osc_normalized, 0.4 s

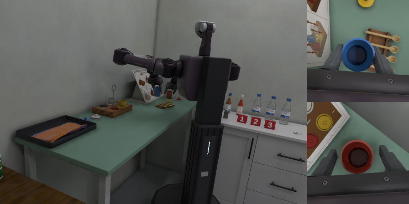R 726 -23 53, 55 5 -84, 9 -100 0, 80. L 457 170 134, 39 -39 -83, -70 -72 0, 53. Base. Camera -1274 655 489, 94 -25 -25, -23 -97 8

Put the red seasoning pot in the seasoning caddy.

[0.002, 0.001, 0.000, 0.000, 0.000, 0.000, 0.28, 0.000, 0.000, 0.000, 0.000, 0.000, 0.000, 0.21, 0.000, 0.000, 0.000]
